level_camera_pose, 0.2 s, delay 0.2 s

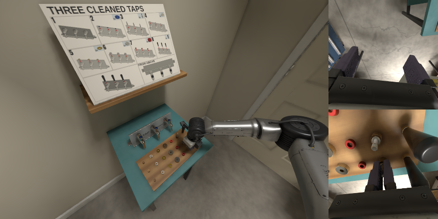R 148 579 302, 0 100 0, 80 0 60, 7. L -398 250 -10, 0 100 0, 95 0 32, 94. Base. Head -19 44. Camera 1425, 0 69 72, 100 0 0
R537645326500600500580500560007 L401563247500600500595500532094 B500500500 E500500

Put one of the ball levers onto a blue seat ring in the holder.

R535634328500600500580500560000
